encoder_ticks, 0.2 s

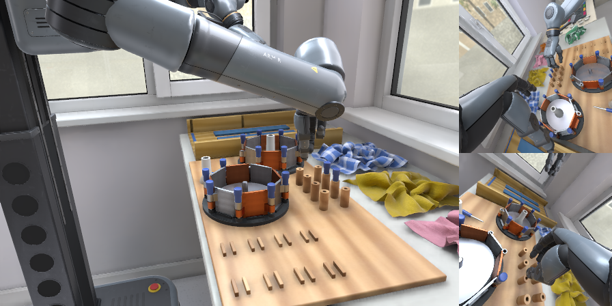R joints 23 67 -41 75 -63 52 102, 540 -311 133, 2 5 -100, 47 88 6, 22, tips 17 28 124, 25 66 125, 6 66 125, -13 40 66. L joints 76 55 -76 105 -106 47 -158, 499 -30 275, 1 -1 -100, -65 76 -1, 96, tips 17 13 122, 29 -106 123, 6 -107 125, -18 -107 121. Torso joints 757. Base. Camera 236 -916 368, 20 92 -34, 97 -23 -4
2309,2812,1579,2899,1333,2640,3213,22,17,28,124,25,66,125,6,66,125,-13,40,66,2912,2669,1182,3243,843,2578,251,96,17,13,122,29,-106,123,6,-107,125,-18,-107,121,757,0,0,2048

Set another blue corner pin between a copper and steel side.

2396,2752,1531,2830,1280,2592,3320,22,17,28,124,25,66,125,6,66,125,-13,40,67,2913,2670,1182,3245,843,2578,252,96,17,13,122,29,-106,124,6,-107,125,-18,-107,121,757,0,0,2048
